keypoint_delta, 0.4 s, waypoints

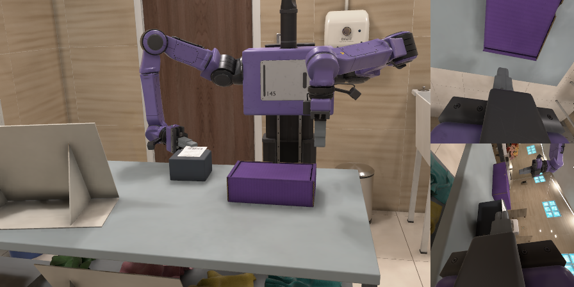R -97 416 1500, 69 10 -72, 7 -99 -7, 0. L 272 325 1160, -1 100 -2, 25 2 97, 0. Base. Camera 493, -1 26 96, 100 4 0

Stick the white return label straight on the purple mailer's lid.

R499484501500496500500505500 L500501499500499505498499496 B500500500
